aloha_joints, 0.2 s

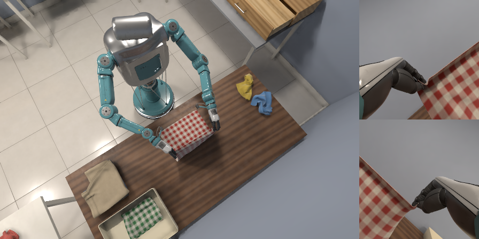R joints 76 34 -77 69 -7 -18 86, 761 -189 235, 67 21 -71, 69 15 71, 0, tips 10 49 121, 20 39 121, 4 52 128. L joints 62 19 -47 65 12 -20 40, 764 121 234, 66 -27 -70, -69 15 -71, 0, tips 14 -41 124, 22 -48 125, 2 -49 125. Torso joints 305. Base. Camera 893 -249 1487, -24 16 -96, 56 83 0
[1.085, 0.336, -0.813, 1.136, 0.217, -0.358, 0.692, 0.00, 0.014, -0.041, 0.124, 0.022, -0.048, 0.125, 0.002, -0.049, 0.125, 1.328, 0.601, -1.343, 1.196, -0.131, -0.309, 1.498, 0.00, 0.010, 0.049, 0.121, 0.020, 0.039, 0.121, 0.004, 0.052, 0.128, 0.305, 0.000, 0.000, 0.000]

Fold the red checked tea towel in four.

[0.967, 0.353, -0.751, 1.251, 0.114, -0.392, 0.716, 0.00, 0.020, -0.074, 0.107, 0.018, -0.027, 0.114, 0.005, -0.039, 0.119, 1.216, 0.645, -1.273, 1.312, -0.238, -0.361, 1.532, 0.00, 0.019, 0.070, 0.109, 0.018, 0.027, 0.114, 0.005, 0.036, 0.119, 0.305, 0.000, 0.000, 0.000]
